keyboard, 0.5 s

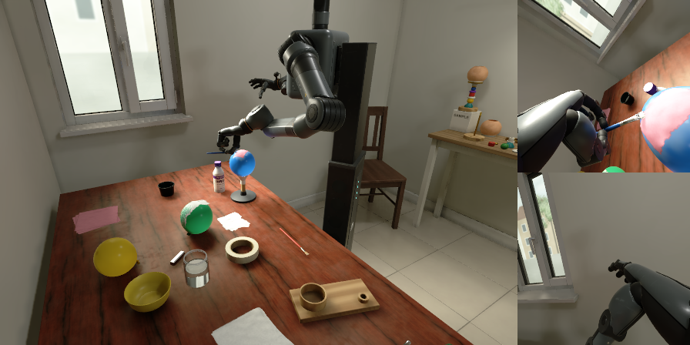R -30 246 1770, -82 56 -9, -33 -34 88, 96, tips 17 -36 107, 32 130 106, 6 131 107, -20 131 104. L -147 403 1133, -34 91 -21, 89 24 -39, 0, tips 16 -36 108, 24 -52 108, 6 -45 63, -14 -43 56. Base. Camera 648, 0 40 92, 100 1 0

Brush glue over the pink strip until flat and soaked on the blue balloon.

L> a6 f23 s16 i12 l4
